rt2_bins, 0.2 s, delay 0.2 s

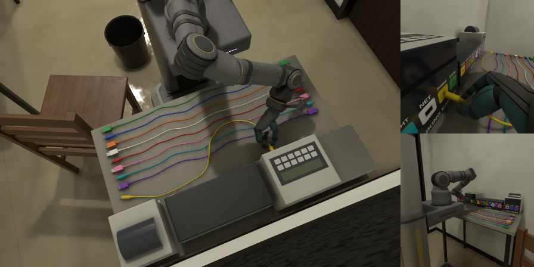R 513 96 47, 67 0 -74, 0 -100 0, 6, tips 13 26 104, 13 53 105, 5 37 63. Base. Camera 732 -175 974, -34 9 -94, 37 93 -5

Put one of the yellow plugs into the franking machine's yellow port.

0 128 128 128 128 128 128 254 128 130 128 129 126 128 128 128 128 128 128 128
